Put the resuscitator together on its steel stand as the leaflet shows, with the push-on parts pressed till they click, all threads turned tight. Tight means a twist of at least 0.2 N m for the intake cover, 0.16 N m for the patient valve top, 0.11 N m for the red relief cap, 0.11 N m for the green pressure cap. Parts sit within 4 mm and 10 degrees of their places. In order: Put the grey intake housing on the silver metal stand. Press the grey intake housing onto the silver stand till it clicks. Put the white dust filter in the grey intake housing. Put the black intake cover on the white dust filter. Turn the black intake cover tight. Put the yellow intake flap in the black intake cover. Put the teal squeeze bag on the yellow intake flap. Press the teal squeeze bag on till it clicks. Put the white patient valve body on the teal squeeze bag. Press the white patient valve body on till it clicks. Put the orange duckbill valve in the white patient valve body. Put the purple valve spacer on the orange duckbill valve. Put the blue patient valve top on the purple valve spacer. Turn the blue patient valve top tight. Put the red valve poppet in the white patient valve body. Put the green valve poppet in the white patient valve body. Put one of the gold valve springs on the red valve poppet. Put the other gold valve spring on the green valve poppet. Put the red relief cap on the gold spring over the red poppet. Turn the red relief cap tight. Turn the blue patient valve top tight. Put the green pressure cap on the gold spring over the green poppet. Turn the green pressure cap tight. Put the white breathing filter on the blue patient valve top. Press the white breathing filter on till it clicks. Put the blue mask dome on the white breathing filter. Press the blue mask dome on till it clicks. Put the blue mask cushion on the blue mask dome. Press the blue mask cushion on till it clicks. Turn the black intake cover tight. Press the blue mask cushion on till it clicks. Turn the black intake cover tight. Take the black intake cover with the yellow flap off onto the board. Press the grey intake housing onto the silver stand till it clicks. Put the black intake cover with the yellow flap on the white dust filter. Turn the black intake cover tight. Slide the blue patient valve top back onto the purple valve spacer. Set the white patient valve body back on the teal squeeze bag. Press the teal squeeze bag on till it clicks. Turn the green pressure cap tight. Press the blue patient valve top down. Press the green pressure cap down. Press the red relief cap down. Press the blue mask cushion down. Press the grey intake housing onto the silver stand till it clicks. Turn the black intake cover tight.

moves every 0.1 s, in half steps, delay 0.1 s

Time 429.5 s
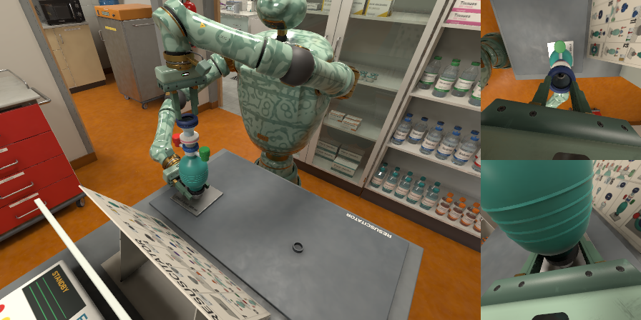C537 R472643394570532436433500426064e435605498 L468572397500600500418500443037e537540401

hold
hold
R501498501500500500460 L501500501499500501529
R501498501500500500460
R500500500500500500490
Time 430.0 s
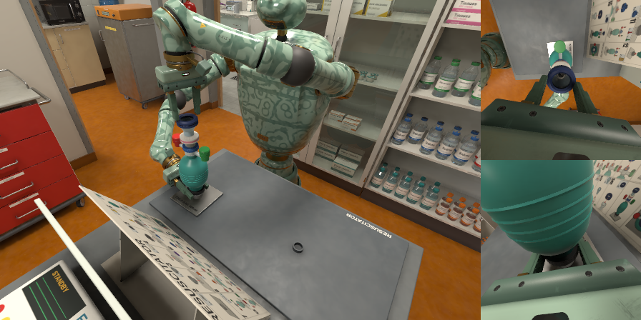C537 R472643394570532436433500426056e435605498 L468572397499600500418499443066e537540400

R500500500500500500490
R500500500500500500490
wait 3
L500502500
L500512500
L500522503
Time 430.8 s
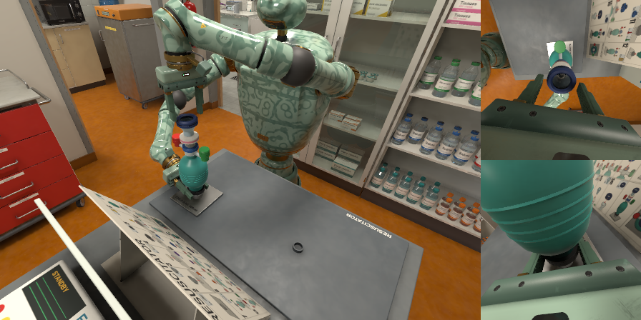C537 R472643394570532436433500426056e435605498 L468573397499600499418499443066e537540400

R501502501 L501526501
L501520501
L501510499
hold
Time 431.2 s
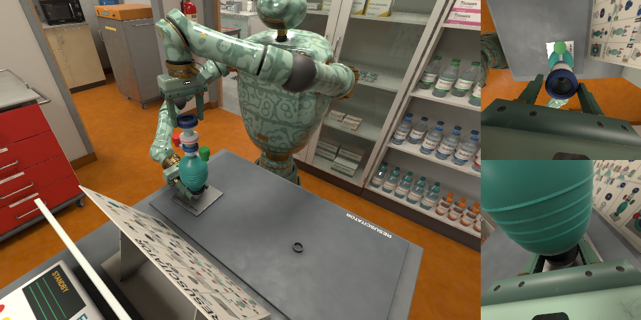C537 R472643394570531436433500426056e435605498 L468577398499600500418499443066e538543398

hold
L504498504
L507500507
L508500506
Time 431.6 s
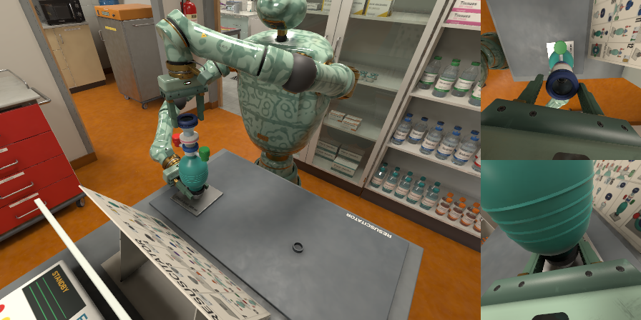C537 R472643394570531436433500426056e435605498 L469577398499600499418499443066e539543397

hold
L504498502
hold
hold
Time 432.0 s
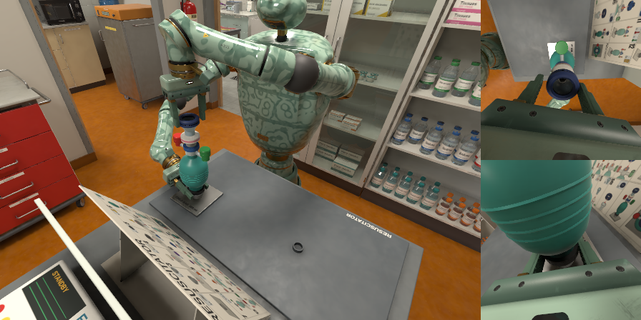C537 R472643394570531436433500426056e435605498 L469577399499600500418499443066e539543397

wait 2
L497500500
L496500498
L496498498
L497498497
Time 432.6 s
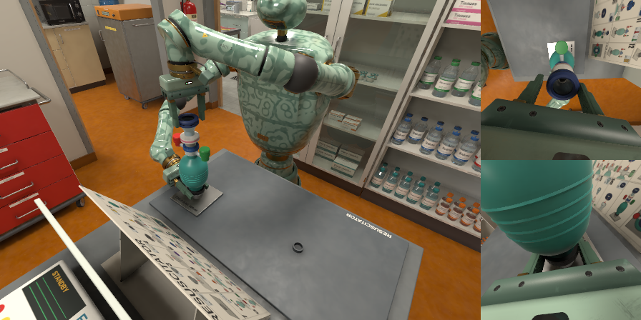C537 R472643394570531436433500426056e435605498 L469577398500600500418499443066e539543397

L497498497
R500500500 L496498498
L497492500
L500484500
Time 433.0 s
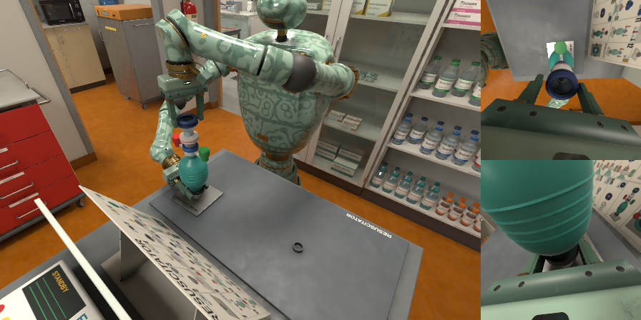C537 R472643394570531436433500426056e435605498 L468577398499600500418499443066e538543398

L501480499
L500480500
L500484500
L501486501
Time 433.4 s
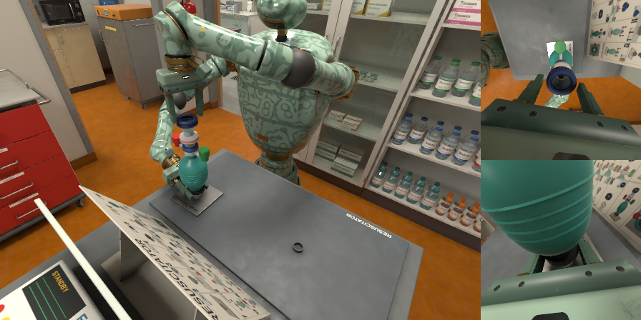C537 R472643394570531436433500426056e435605498 L468573398499600500418499443066e537540400

hold
hold
hold
R501500501500500500510 L500500500500500500471
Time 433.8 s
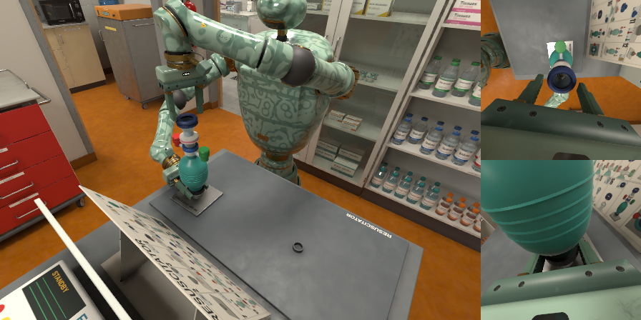C537 R472643394570531436433500426056e435605498 L468572398499600500418499443066e537540400

R501500501500500500507
hold
hold
hold
hold
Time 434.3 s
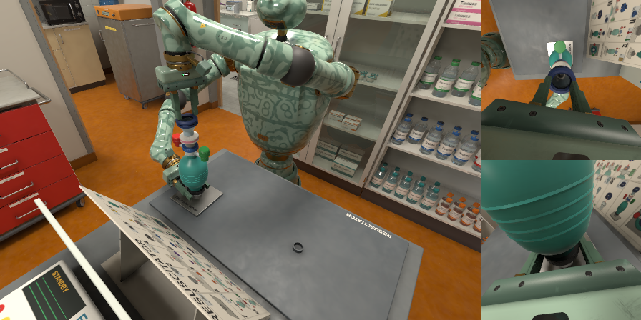C537 R472643394570532436433500426063e435605498 L468572397499600500418499443037e537540400

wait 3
L501502501
L501506501
L501506501
L500506500
